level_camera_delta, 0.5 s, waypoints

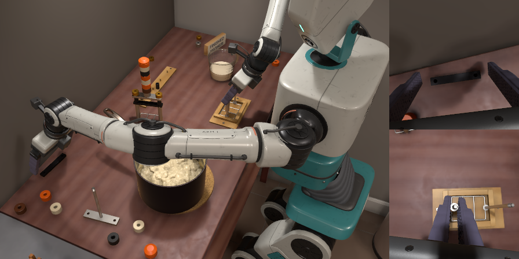R 115 854 1033, -36 90 24, 55 0 83, 12. L -438 900 810, -38 90 22, 49 0 87, 118. Base. Camera 941, 0 69 72, 100 0 0

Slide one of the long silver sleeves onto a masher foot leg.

R500521499500500501512 L500500501501500502500 B500500500
